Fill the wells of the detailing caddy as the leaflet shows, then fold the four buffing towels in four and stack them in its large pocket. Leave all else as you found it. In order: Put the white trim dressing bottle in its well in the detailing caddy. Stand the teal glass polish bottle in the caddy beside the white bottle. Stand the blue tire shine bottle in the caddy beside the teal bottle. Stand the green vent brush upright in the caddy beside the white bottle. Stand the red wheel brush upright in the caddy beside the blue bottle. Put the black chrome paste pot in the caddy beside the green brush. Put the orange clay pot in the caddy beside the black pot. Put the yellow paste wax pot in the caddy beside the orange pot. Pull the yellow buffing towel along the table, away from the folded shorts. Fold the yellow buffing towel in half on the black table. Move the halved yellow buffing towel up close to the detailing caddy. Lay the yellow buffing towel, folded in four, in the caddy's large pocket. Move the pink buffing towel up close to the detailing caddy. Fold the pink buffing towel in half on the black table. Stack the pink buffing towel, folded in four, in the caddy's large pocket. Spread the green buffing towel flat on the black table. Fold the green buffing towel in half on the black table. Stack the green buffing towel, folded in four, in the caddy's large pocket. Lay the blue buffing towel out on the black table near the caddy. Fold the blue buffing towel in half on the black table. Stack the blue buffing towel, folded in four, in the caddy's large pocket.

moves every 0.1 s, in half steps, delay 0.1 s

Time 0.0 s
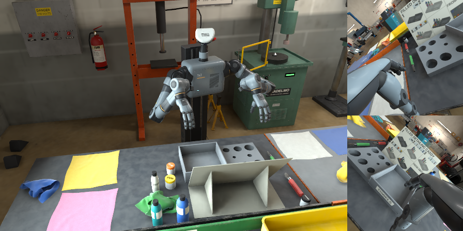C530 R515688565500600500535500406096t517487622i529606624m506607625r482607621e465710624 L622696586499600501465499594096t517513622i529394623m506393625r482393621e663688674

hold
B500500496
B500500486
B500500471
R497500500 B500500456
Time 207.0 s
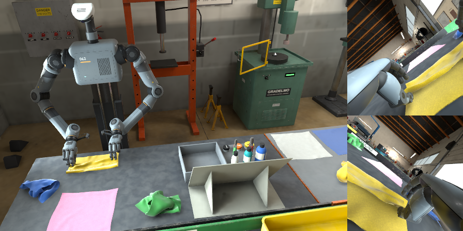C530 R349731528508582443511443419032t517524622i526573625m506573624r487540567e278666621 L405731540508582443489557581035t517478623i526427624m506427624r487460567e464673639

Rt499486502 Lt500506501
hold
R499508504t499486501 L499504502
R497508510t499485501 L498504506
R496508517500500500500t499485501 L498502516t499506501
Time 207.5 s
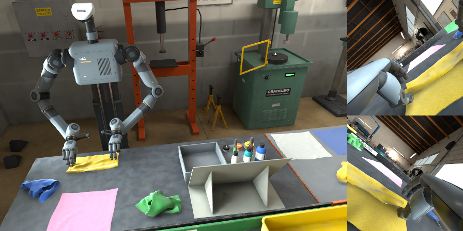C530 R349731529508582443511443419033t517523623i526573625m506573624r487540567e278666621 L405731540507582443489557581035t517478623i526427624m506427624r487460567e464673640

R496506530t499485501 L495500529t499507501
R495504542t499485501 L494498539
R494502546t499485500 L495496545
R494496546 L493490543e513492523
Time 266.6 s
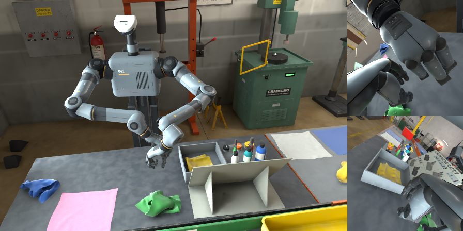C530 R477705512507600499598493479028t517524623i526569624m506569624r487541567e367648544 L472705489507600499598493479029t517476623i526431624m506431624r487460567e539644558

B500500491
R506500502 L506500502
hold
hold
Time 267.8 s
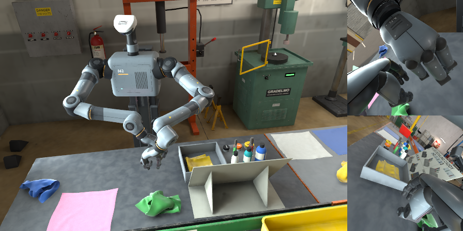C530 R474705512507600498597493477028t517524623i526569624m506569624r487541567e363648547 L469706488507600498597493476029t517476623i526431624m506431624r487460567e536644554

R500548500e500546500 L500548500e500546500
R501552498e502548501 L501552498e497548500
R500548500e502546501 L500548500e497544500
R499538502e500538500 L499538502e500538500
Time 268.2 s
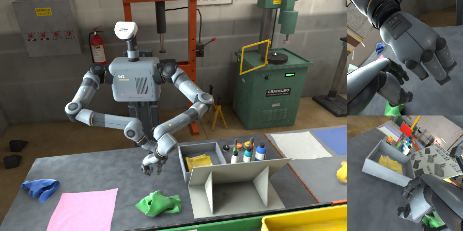C530 R474716511507600499597493477028t517524623i526569624m506569624r487541567e364657547 L469717488507600499597493476029t517476623i526431624m506431624r487460567e536653554

R499534502e498536499 L499534502e500536500
R500530500e498536499 L499530502e501536498
R500516500e498524499 L500516500e503524500
hold
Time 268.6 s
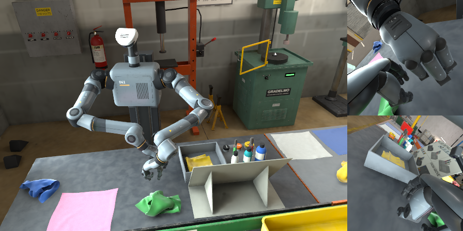C530 R474723512507600499597493477028t517524623i526569624m506569624r487541567e364666547 L469724489507600498597493476029t517476623i526431624m506431624r487460567e536662554

L500498500
hold
hold
R487500500500502500500t500497500i500502500m500503500 L498500499500496500500t500502500i500498500m500497500
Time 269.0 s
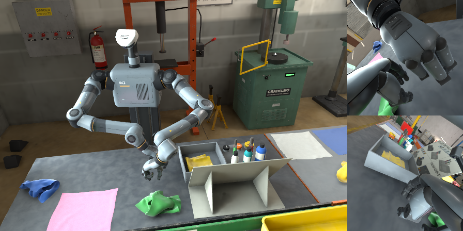C530 R474723512507600498597493477028t517524623i526569624m506569624r487541567e363667547 L469723488507600498597493476029t517476623i526431624m506431624r487460567e536663554

R472498500502506501500t500492500i501508500m500509500 L498496499499490502500t500508500i501492500m500492500
R450494501502512501500t500491500i501508500 L498492499500482503500t500509500i501492500m500491500
R431492503500516503500 L496488499500474503500m500494500
R418492503500518503500 L494488498499470504500t500503500
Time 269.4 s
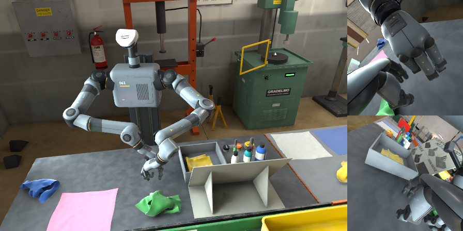C530 R466722512506600499595494470042t517517623i526576624m506577624r487541567e358667549 L469722488506600499599494486043t517483623i526424624m506423624r487460567e537662555

R413490503502520504500i500501500 L493488497499468504500
R413490503502520504500 L492488494501466506500
R415490501502520504500 L491488493499468504500
R415492501503520502500e439478538 L489490491500468503500
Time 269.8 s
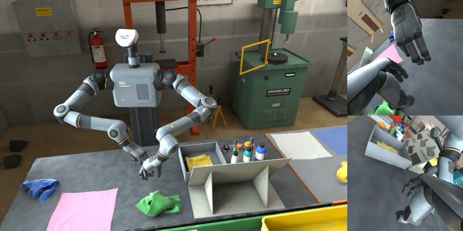C530 R447720513503600499590496456046t517515623i526578624m506578624r487541567e343666557 L467720487502600500599498511046t516485623i526422624m506422624r487460567e541662558

R413490500503520502500 L483490489500468503500
R413492494502520504500 L478494485499468502500
R413492484502522504500 L475494483499468502500e497496495
R416492471500524503500 L471496482499468502500
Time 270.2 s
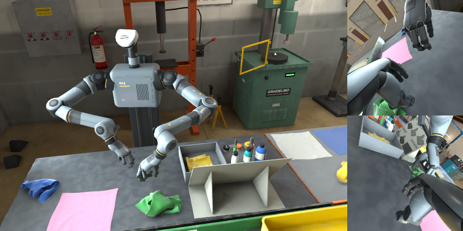C530 R428718512501600500582499443046t517515623i526578624m506578624r487541567e329661566 L463718484501600501594499535046t516485623i526422624m506422624r487460567e542662559

R418494458502526501500 L471496479499468502500
R424496444502526501500 L466500478499468502500
R426498436500528500500 L464498474499466502500
R428500433500528500500 L463500473499466502500
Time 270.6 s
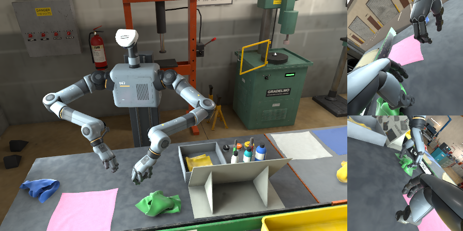C530 R411717502500600500569500428046t517515623i526578624m506578624r487541567e323656573 L456717479500600501582500557046t516485623i526422624m506422624r487460567e539663557

R430498431500528500500 L461500472499468502500
R431496432499526502500 L460500473500468500500
R431496432499526502500e502492494 L460500473498468499500
R431498432500528500500e505494491 L460500473498468499500
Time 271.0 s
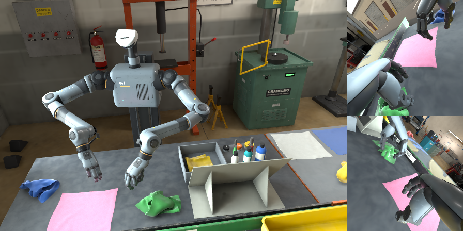C530 R395717487500600500553500415046t517515623i526578624m506578624r487541567e322655574 L447717473500600501566500575046t516485623i526422624m506422624r487460567e532668552

R431498432500528500500e507498488 L460500473500466500500
R433498434499526502500e510498485 L460500473500466500500
R433500434499526502500 L461502472497468500500
R440502437500524500500 L461502472497468500500
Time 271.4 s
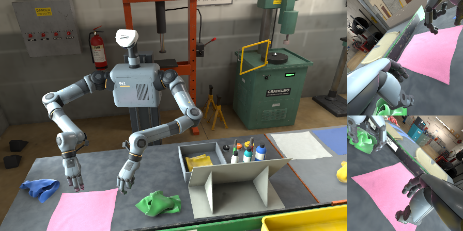C530 R380716472500600501534501406046t517515623i526578624m506578624r487541567e324654571 L438717467500600501545499589046t516485623i526422624m506422624r487460567e521671548

R449506442500522500500 L460504470500468500500
R457510445497518500500 L458506469500468500500
R462514449497514500500 L460510470500468500500
R467516451499512502500 L459512468498468499500
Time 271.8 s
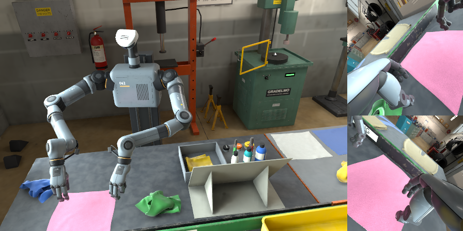C530 R369718459501600501519500402046t517515623i526578624m506578624r487541567e328656565 L429718461500600501522499598046t516485623i526422624m506422624r487460567e507673543

R473516453499512502500 L461514466498468499500
R477518458499510502500 L463518466500472500500
R479518463500508500500 L468518469499476502500
R484512472500506500500 L476514478497482500500
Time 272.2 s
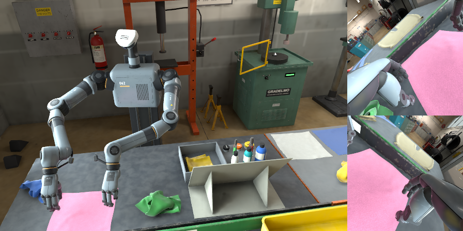C530 R363722449500600501511501401046t517515623i526578624m506578624r487541567e335658559 L421722453500600501499499600046t516485623i526422624m506422624r487460567e489671541

R491506483499504502500 L484508488498488499500
R496502492 L494504495
L498500499
hold
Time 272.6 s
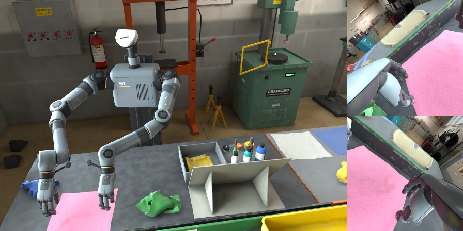C530 R360724445500600501509501400046t517515623i526578624m506578624r487541567e339659556 L418723451500600500492500600046t516485623i526422624m506422624r487460567e480669541

hold
R500506500 L500506500
R498514499 L498514499
R497524500 L495526496
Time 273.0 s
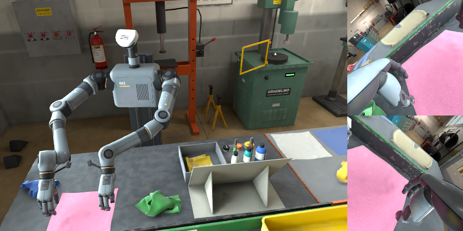C530 R361724445500600500509500400046t517515623i526578624m506578624r487541567e339659556 L418724451500600500492500600046t516485623i526422624m506422624r487460567e479669541

R497534500 L495534496
R496536499500502500500 L495536496
R498532499 L497532498
R498524499 L498524499
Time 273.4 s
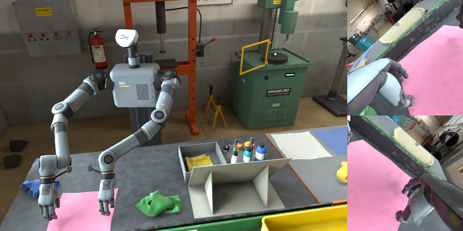C530 R360731445500600500508500400046t517515623i526578624m506578624r487541567e342662556 L417732450500600500492500600046t516485623i526422624m506422624r487460567e475670543

R500516500 L500518500
R502510501 L500512500
R499508502 L500508500
hold
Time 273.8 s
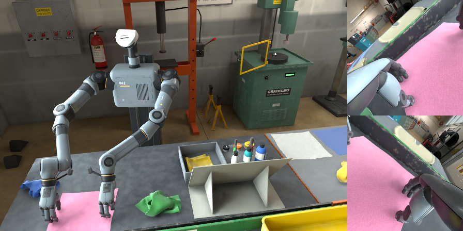C530 R360735445500600500508500400046t517515623i526578624m506578624r487541567e343664555 L417734450500600500492500600046t516485623i526423624m506423624r487460567e472671544

hold
R498506499t500503500i500498500m500498500 Lt501497500i500502500m500502500
Rt500505500i500496500m500496500 Lt500494500i500504500m500504500
Ri500496500
Rt500505500i500496500m500496500 Li500504500m500504500
Ri500496500m500496500 Lt501496500i500504500m500504500
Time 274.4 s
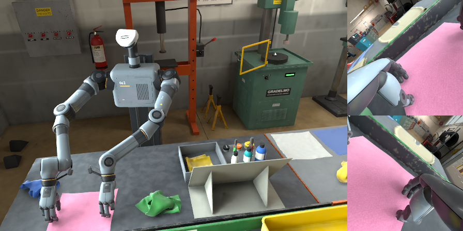C530 R360735445500600500508500400040t517518623i526575624m506575624r487541567e344664555 L417734450500600500492500600040t516481623i526426624m506426624r487460567e472671544

Rt500504500i500496500m500496500 Lt501496500i500504500
Ri500496500m500496500 Li500504500m500504500
Rt500504500i500496500m500496500 Lt500496500i500504500m500504500
Rt500504500i500496500m500496500 Lt500496500i500504500
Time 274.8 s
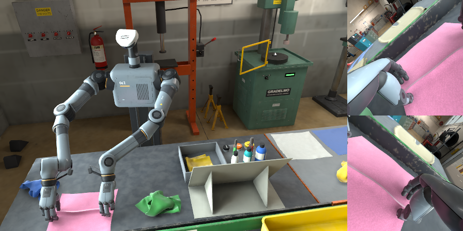C530 R360735445500600500508500400032t517521623i526570624m506570624r487541567e344664555 L417734450500600500492500600032t517479623i526430624m506430624r487460567e472671544

Ri500496500m500496500 Li500504500m500504500
Rt500504500i500496500m500496500 Lt500496500i500504500m500504500
Rt500504500i500496500m500496500 Lt501496500i500504500
Rt500504500i500496500m500496500 Lt501496500i500504500m500504500
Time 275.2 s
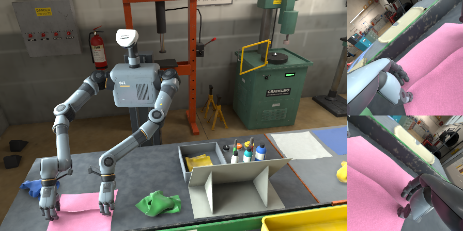C530 R360735445500600500508500400024t517524623i525565624m506566624r487541567e344664555 L417734450500600500492500600025t516476623i525434624m506434624r487460567e472671544

Rt500504500i500496500m500496500 Lt500496500i500504500
Rt500504500i500496500m500496500 Lt500496500i500504500m500504500
Rt500504500i500496500m500496500 Lt500496500i500504500m500504500
Rt500504500i500495500m500496500 Lt500496500i500504500
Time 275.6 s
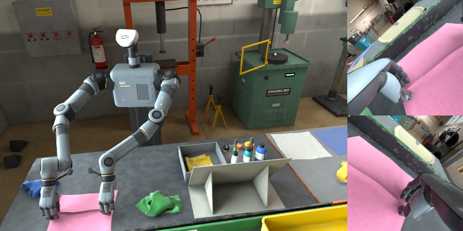C530 R360735445500600500508500400016t516528623i525561625m506561624r487541567e344664555 L417734450500600500492500600017t516472623i525439624m506438624r487460567e472671544

Rt500504500i500495500m500496500 Lt500495500i500504500m500504500
Rt500505500i500495500m500496500 Li500505500m500504500
R498508499t500505500i499494500m500496500 Lt500495500i500505500m500504501
Rt500505500i499494500m500496500 Lt500495500i499505500m500504501
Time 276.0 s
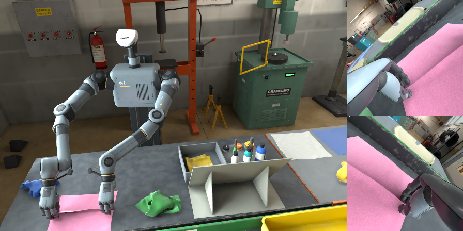C530 R360734445500600500508500400008t516532624i524556625m506556624r487541567e344664555 L417734450500600500492500600009t516468624i524443625m506443624r487460567e472671544

Rt500506500i499493499m500495500 Lt500494500i499506500m500505500
Ri499493498m500495500 Lt500494500i499507499m500505500
Rt500501499m500495500 Lt500493500m500506500
Rt501507498i500496499m500498499 Lt501493498m500503499
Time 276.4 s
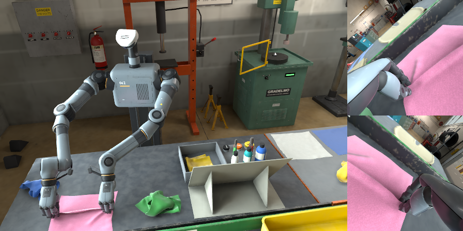C530 R360734445500600500508500400000t516535624i524551625m506552625r487541567e344664555 L417734450500600500492500600001t517465624i524447626m506448625r487460567e472671544

Rt502517494i499491496m500494496r500500497 Lt502482494i499510496m500508496r500500498
Rt503527490i499486494m500490493 Lt503472489i499516494m500512493r500500497
Rt504530488i499485493m500488493r500500497 Lt504469487i499517493m500514492
Rr500500497 Lr500500497
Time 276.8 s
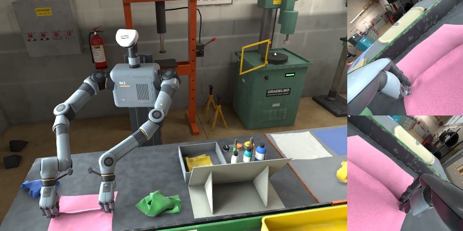C530 R360734445500600500508500400000t516535624i524550625m506551624r487541565e344664555 L417734450500600500492500600000t517464624i524449625m506450625r487460565e472671544

Rr500500497 Lr500500497
Rr500500497
Rr500500497 Lr500500497
R498506499 L503508500
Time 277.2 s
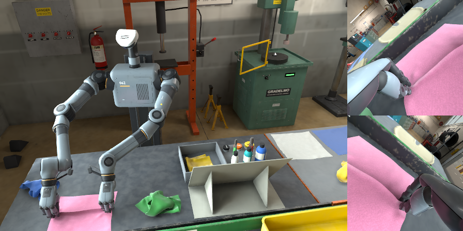C530 R360735445500600500508500400000t516537624i524551625m506551624r487541561e344664555 L417734450500600500492500600000t517464625i524449625m506451625r487460562e472671544

R498502499r500501497 L503504500r500500497
R498494499 L503498500r500499497
R498484499r500501498 L503486500
R498472499r500501498 L502474501
